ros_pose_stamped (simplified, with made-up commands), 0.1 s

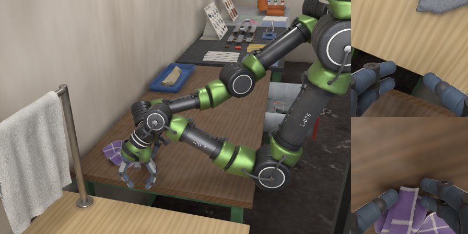R 653 40 858, 17 0 -99, 25 97 4, 28, tips 0 -23 145, 12 22 147, -12 21 146. L 586 279 932, 0 0 -100, 94 34 0, 34, tips 0 26 146, 12 -25 147, -12 -25 147. Base. Camera 204 1056 1585, 28 -85 -45, -95 -30 -3
right_pose: {position: {x: 0.6529, y: 0.0403, z: 0.8584}, orientation: {x: 0.127, y: 0.988, z: 0.009, w: 0.084}}
right_gripper: {position: 0.0275}
right_thumb: {thumb_x: 0.0000, thumb_y: -0.0229, thumb_z: 0.1455}
right_index: {index_x: 0.0115, index_y: 0.0222, index_z: 0.1467}
right_middle: {middle_x: -0.0115, middle_y: 0.0213, middle_z: 0.1463}
left_pose: {position: {x: 0.5858, y: 0.2794, z: 0.9315}, orientation: {x: -0.572, y: -0.820, z: 0.002, w: 0.001}}
left_gripper: {position: 0.0340}
left_thumb: {thumb_x: 0.0000, thumb_y: 0.0260, thumb_z: 0.1456}
left_index: {index_x: 0.0115, index_y: -0.0249, index_z: 0.1468}
left_middle: {middle_x: -0.0115, middle_y: -0.0252, middle_z: 0.1467}
base: {forward: 0.0000, left: 0.0000, turn_left: 0.000}

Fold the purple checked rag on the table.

right_pose: {position: {x: 0.6529, y: 0.0403, z: 0.8566}, orientation: {x: 0.127, y: 0.988, z: 0.009, w: 0.084}}
right_gripper: {position: 0.0273}
right_thumb: {thumb_x: 0.0000, thumb_y: -0.0213, thumb_z: 0.1455}
right_index: {index_x: 0.0115, index_y: 0.0202, index_z: 0.1468}
right_middle: {middle_x: -0.0115, middle_y: 0.0195, middle_z: 0.1463}
left_pose: {position: {x: 0.5863, y: 0.2796, z: 0.9313}, orientation: {x: -0.572, y: -0.820, z: 0.002, w: 0.001}}
left_gripper: {position: 0.0343}
left_thumb: {thumb_x: 0.0000, thumb_y: 0.0266, thumb_z: 0.1455}
left_index: {index_x: 0.0115, index_y: -0.0250, index_z: 0.1467}
left_middle: {middle_x: -0.0115, middle_y: -0.0254, middle_z: 0.1466}
